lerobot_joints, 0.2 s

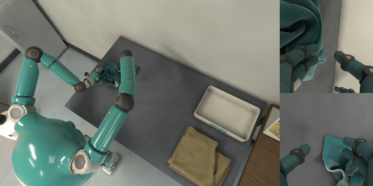R joints 131 37 -110 55 123 -78 -118, 640 -90 108, 0 0 -100, -91 41 0, 55, tips 0 -37 146, 12 35 146, -12 35 147. L joints 132 52 -121 127 -159 74 127, 583 96 100, 88 -6 -47, 47 -3 88, 26, tips 0 22 145, 12 -21 147, -12 -21 146. Torso joints 392. Base. Camera 236 -533 1170, 28 29 -92, 53 -84 -10
{"right_j1.pos": 130.9, "right_j2.pos": 36.9, "right_j3.pos": -109.6, "right_j4.pos": 55.4, "right_j5.pos": 122.8, "right_j6.pos": -78.0, "right_j7.pos": -117.7, "right_grip.pos": 43, "right_thumb_x.pos": 0.0, "right_thumb_y.pos": -36.5, "right_thumb_z.pos": 145.6, "right_index_x.pos": 11.5, "right_index_y.pos": 35.5, "right_index_z.pos": 146.4, "right_middle_x.pos": -11.5, "right_middle_y.pos": 35.0, "right_middle_z.pos": 146.5, "left_j1.pos": 131.9, "left_j2.pos": 52.3, "left_j3.pos": -120.5, "left_j4.pos": 126.9, "left_j5.pos": -158.8, "left_j6.pos": 74.1, "left_j7.pos": 127.3, "left_grip.pos": 20, "left_thumb_x.pos": 0.0, "left_thumb_y.pos": 22.0, "left_thumb_z.pos": 145.3, "left_index_x.pos": 11.5, "left_index_y.pos": -20.9, "left_index_z.pos": 146.6, "left_middle_x.pos": -11.5, "left_middle_y.pos": -21.0, "left_middle_z.pos": 146.2, "t1.pos": 392.0, "forward.pos": 0.0, "left.pos": 0.0, "turn_left.pos": 0.0}

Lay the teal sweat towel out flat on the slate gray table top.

{"right_j1.pos": 130.9, "right_j2.pos": 36.9, "right_j3.pos": -109.6, "right_j4.pos": 55.4, "right_j5.pos": 122.8, "right_j6.pos": -78.0, "right_j7.pos": -117.7, "right_grip.pos": 44, "right_thumb_x.pos": 0.0, "right_thumb_y.pos": -36.5, "right_thumb_z.pos": 145.6, "right_index_x.pos": 11.5, "right_index_y.pos": 35.9, "right_index_z.pos": 146.5, "right_middle_x.pos": -11.5, "right_middle_y.pos": 35.4, "right_middle_z.pos": 146.6, "left_j1.pos": 132.1, "left_j2.pos": 52.5, "left_j3.pos": -120.4, "left_j4.pos": 127.0, "left_j5.pos": -158.5, "left_j6.pos": 74.1, "left_j7.pos": 127.1, "left_grip.pos": 19, "left_thumb_x.pos": 0.0, "left_thumb_y.pos": 21.5, "left_thumb_z.pos": 145.2, "left_index_x.pos": 11.5, "left_index_y.pos": -20.8, "left_index_z.pos": 146.4, "left_middle_x.pos": -11.5, "left_middle_y.pos": -20.5, "left_middle_z.pos": 146.1, "t1.pos": 392.1, "forward.pos": 0.0, "left.pos": 0.0, "turn_left.pos": 0.0}
